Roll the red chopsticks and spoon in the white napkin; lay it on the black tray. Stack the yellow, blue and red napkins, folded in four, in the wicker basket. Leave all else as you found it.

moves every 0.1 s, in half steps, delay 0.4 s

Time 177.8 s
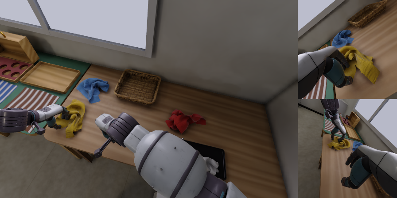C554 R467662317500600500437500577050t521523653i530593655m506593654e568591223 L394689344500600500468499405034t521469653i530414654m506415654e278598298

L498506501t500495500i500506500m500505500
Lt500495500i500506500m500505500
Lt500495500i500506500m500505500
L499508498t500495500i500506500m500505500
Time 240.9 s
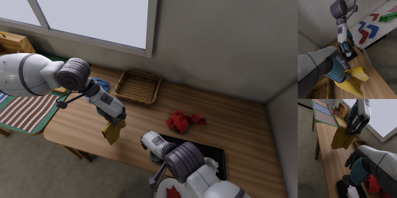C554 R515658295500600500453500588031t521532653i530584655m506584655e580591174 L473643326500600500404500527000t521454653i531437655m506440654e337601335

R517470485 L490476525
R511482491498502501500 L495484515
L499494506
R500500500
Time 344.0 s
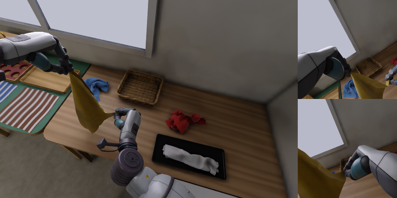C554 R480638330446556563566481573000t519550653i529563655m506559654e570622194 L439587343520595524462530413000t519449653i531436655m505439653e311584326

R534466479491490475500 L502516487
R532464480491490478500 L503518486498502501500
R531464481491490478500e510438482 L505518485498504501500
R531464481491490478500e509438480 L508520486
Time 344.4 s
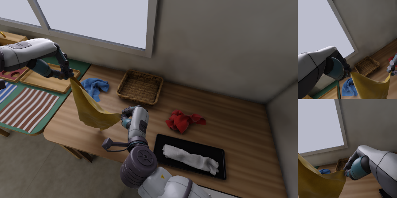C554 R488631326452569555556476579000t519550653i529563655m506559654e576607189 L439590340520595523460530413000t519449653i531436655m505439653e310585326

R527464483491490478500 L506518487
R525466484491490478500 L506520487499502498500
R524466485492490479500 L508518486
R521466485493490481500 L508518486500502500500
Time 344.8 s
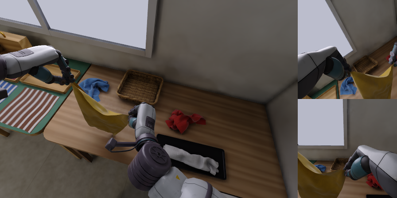C554 R496625321461579547546472584000t519551653i529563655m506559654e579595184 L439594337521595522459529414000t519449653i531436655m505439653e310586325

R521468485493490481500 L509518488498502501500
R519470486491492482500 L510516489498502501500
R518470487491492482500 L510516489500502500500
R516472488494492483500 L509516488500502500500
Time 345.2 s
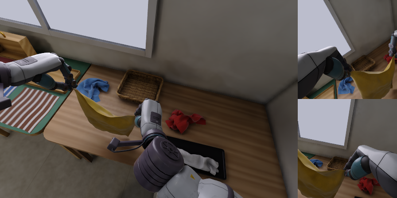C554 R501618317472587540535470589000t519551653i529563655m506559654e580585181 L441598334522595522458529414000t519449653i531436655m505439653e310588326

R514472489494492483500e500468496 L510516486e510502505
R514472489494494483500 L511516488500502500500
R513472490493494485500 L511514488
R508486495495496492500
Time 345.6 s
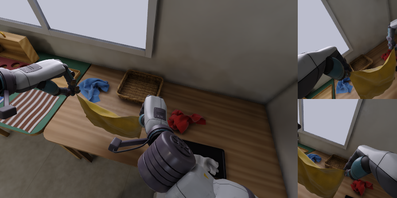C554 R506611313481592534525471592000t519551653i529563655m506559654e580578179 L443601331521595521456529415000t519449653i531436655m505439653e312590326

R502494499 L502504496
L500502500
hold
hold
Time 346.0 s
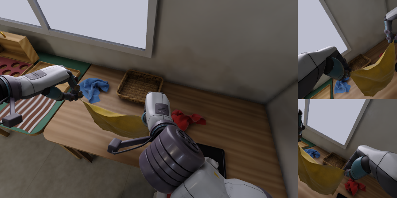C554 R509606311491595529517473595000t519551653i529563655m506559654e580573179 L445605329522595521455529415000t519449653i531436655m505439653e314591327

hold
hold
hold
hold
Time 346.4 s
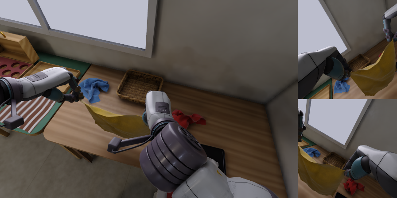C554 R510605311492596528516473595000t519551653i529563655m506559654e580572179 L446605329522595521455529415000t519449653i531436655m505439653e315591328

hold
hold
hold
hold
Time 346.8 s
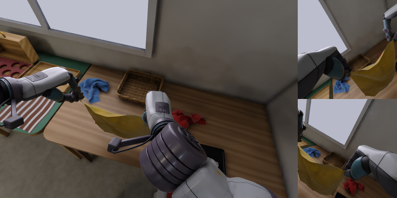C554 R510605311492596528516473595000t519551653i529563655m506559654e580572179 L445605329522595521455529415000t519449653i531436655m505439653e315591328

hold
hold
hold
hold
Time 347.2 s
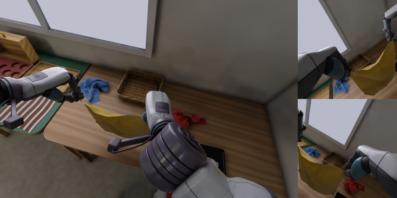C554 R510605311492596528516473595000t519551653i529563655m506559654e580572179 L445605329522595521455529415000t519449653i531436655m505439653e315591328

hold
R500500488494496501500 L496500490492504503500
R498500478489494505500 L493500481486508504500
R498498473485494507500 L490498476483508503500
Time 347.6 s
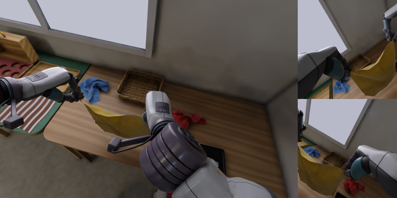C554 R510605311492596528516473595000t519551653i529563655m506559654e580572179 L445605329522595521455529415000t519449653i531436655m505439653e315591328

R496500472483492506500 L490500473482508502500
R496500472483492506500 L490502473480510503500
R496502472481492507500 L489504471482510504500
R495504470481492507500 L489504471480510505500
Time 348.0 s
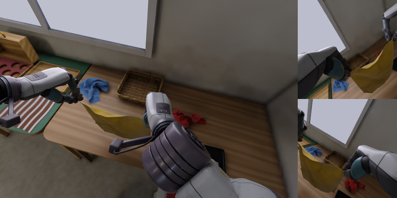C554 R509605308490597524514477596000t519551653i529563655m506559654e580571177 L445605327521597516453524415000t519449653i531436655m505439653e314591327

R496504467479492508500e501490494 L490504469479510504500
R495504465479490508500e499488494 L489504467477510505500e490498495
R492504465478490507500 L488506465477510505500e487494494
R491508463476490508500 L488508465477510505500
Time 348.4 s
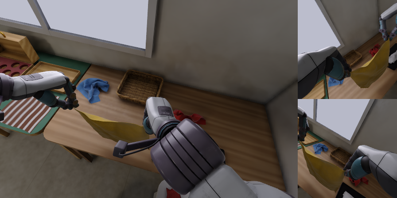C554 R508606302484598511510490599000t519551653i529563655m506559654e580570175 L443606320519598502447512416000t519449653i531436655m505439653e311590326

R490508461475492509500 L489506464474510504500
R490512457475496509500 L488510458473506505500
R487514452474498507500 L487514452472502508500
R486518447472500508500 L484518448473502510500
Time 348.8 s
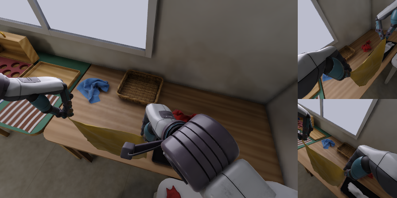C554 R507607294479598496503505600000t519551653i529563655m506559654e580568174 L440607312516598485441497420000t519449653i531436655m505439653e309589325

R486522447472500508500 L484522448472502508500
R488526454472500508500 L486526455474500507500
R488528462474500507500e501500509 L488528462474500507500
R493530478475500506500 L494530475476500508500
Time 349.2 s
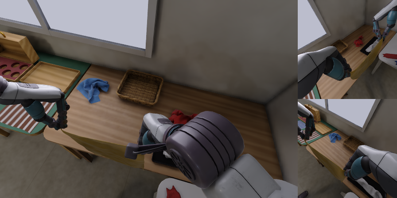C554 R504609284474594478499523597000t519551653i529564655m506559654e580569174 L437609302511594466438480424000t519449653i531436655m505439653e307590324

R498530489480498505500 L497530488481500507500
R501536497488498503500 L500534496489500505500
R501538502494500501500 L501536502494500501500
R500540500 L500542500
